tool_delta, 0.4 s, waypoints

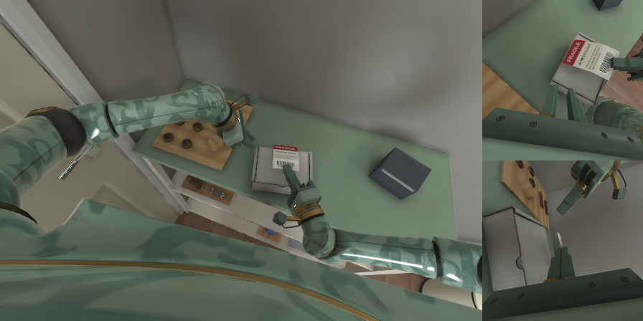R 132 538 279, -28 7 96, 1 -100 8, 0. L 31 527 369, 53 84 6, 13 -1 -99, 18. Base. Head 15 60. Camera 664, 0 87 50, 100 0 0

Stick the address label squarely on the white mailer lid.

R500497500501500500501 L501500501
